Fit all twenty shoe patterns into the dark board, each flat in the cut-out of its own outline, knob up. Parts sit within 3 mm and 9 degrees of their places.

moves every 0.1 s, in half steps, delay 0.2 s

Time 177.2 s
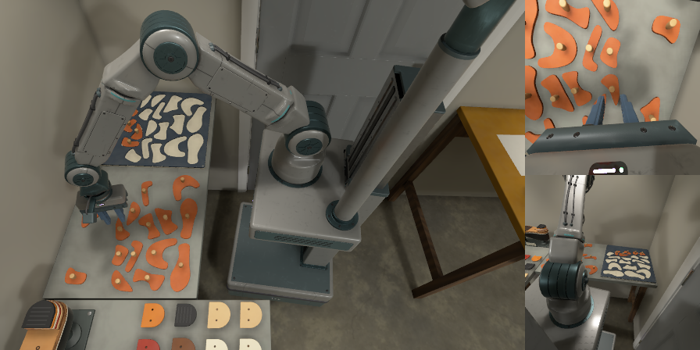C557 R409709336503599489403500474028e463587369

R500504500500498500500
hold
hold
hold
R500510502
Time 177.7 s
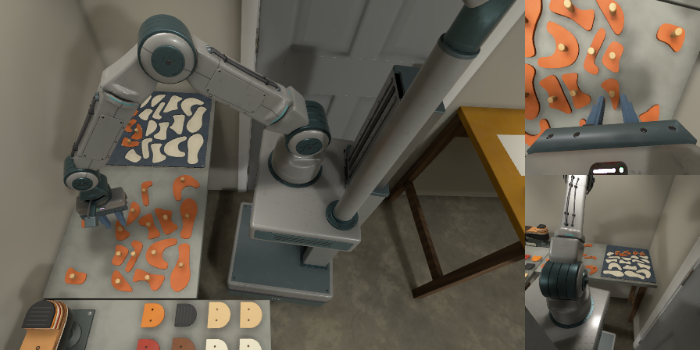C557 R409710334504599489405500470028e461589368

R502522501
R502528501
R500526500
R500520500
R500514500
hold
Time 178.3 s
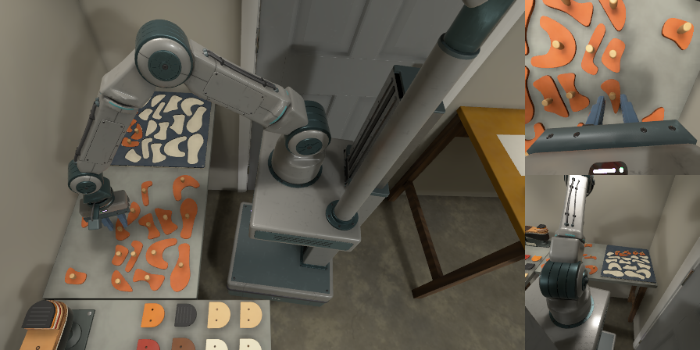C557 R410715335504599489405500470028e459592368

hold
R500500500500500500472
hold
hold
hold
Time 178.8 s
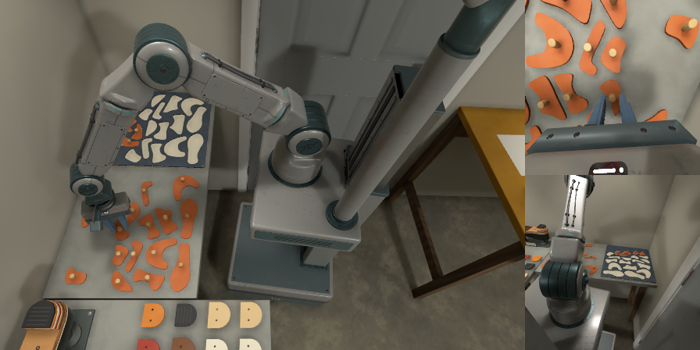C557 R410717335504599489405500470011e459593368

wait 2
R500482500
R500462500
R499450504500508500500
R501456510500518500500
R498470523500528500500
R498484533500536500500
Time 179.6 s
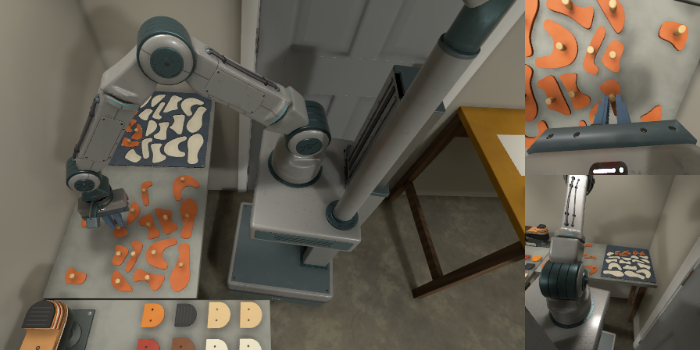C557 R410711335504599489404500471011e461589369

R495494545500540500500
R496498549500540500500
R495500553500540500500
R495500553500540500500
R497500554500538500500
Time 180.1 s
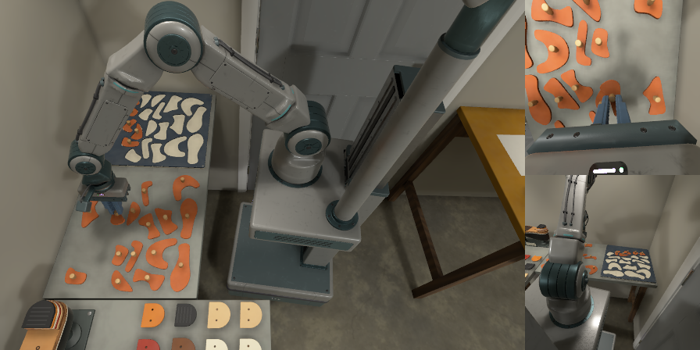C557 R409707344500599488400500502011e465584371

R495500555500538500500
R495500553500540500500
R495500553502540500500e505494503
R497500552500540500500e505494503
R497500552500538500500
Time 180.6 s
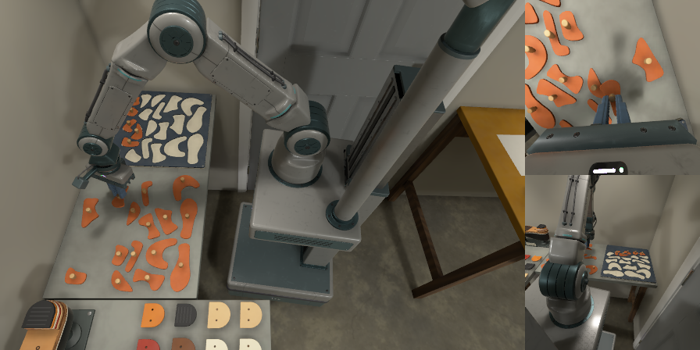C557 R408707358496599489407500537011e467582375

R495500555500540500500
R495500555500540500500
R497500552500540500500
R497498552500538500500
R495498553502538500500
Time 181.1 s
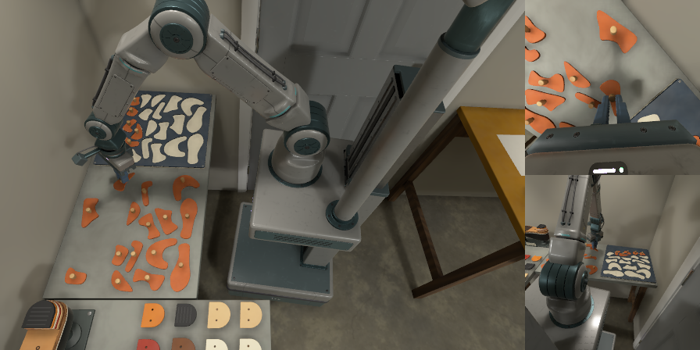C557 R407707373492599491429500570011e468581378

R495500555502540500500
R497500552500540500500
R497500552500540500500
R495500555500540500500
R495500553500540500500
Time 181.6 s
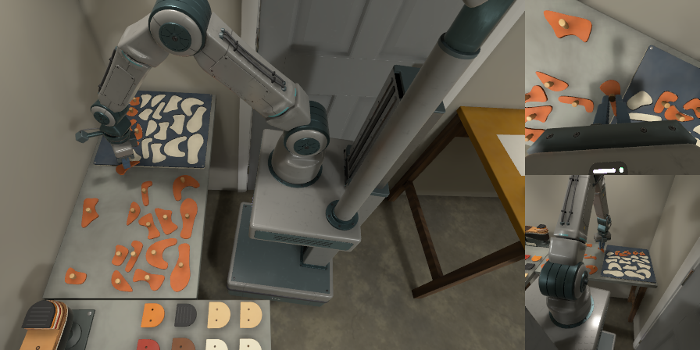C557 R406707385489599495454500589011e468581379

R497500554500538500500
R497500554500538500500
R497500552500540500500
R495500553500540500500
R497500552502540500500
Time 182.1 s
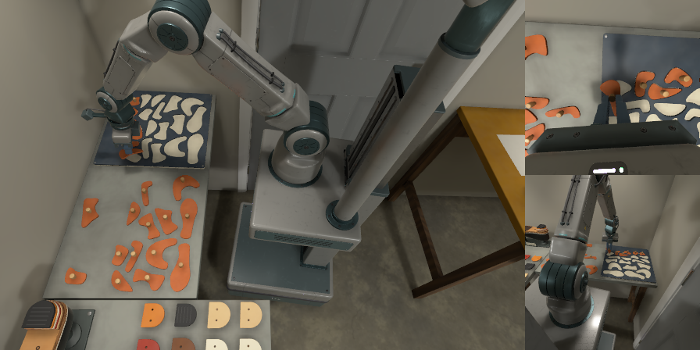C557 R405707399488599498488500599011e467583382

R497500552502538500500
R497500552500538502500
R495500553500540502500
R495500555500540500500
R495500553500540500500
